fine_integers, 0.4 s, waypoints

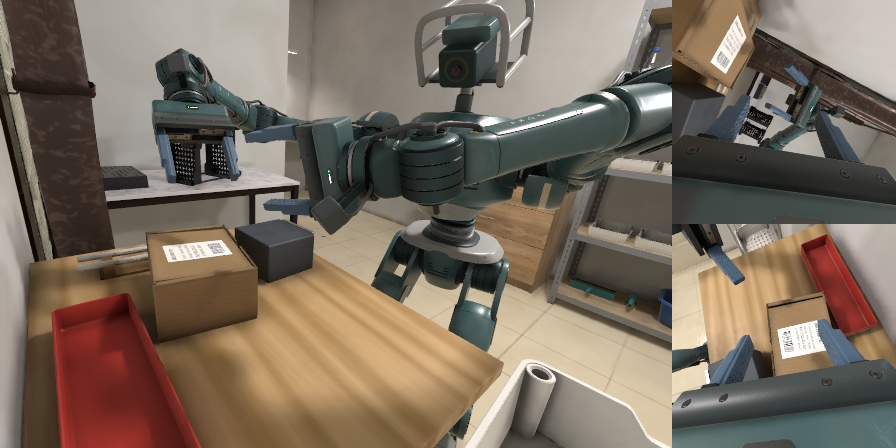R 591 -222 201, 26 65 -71, 93 -38 0, 80. L 590 -88 223, 12 -98 -16, 23 -13 96, 80. Base. Camera 885 218 296, -80 -52 -31, -57 82 8
59140,-22212,20120,-21328,-14304,-8735,8020,59049,-8772,22251,17123,2890,-610,8046,0,0,0

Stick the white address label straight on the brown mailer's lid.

59229,-22323,20030,-21329,-14303,-8733,8020,58950,-8763,22351,17123,2892,-608,8046,14,-27,-3
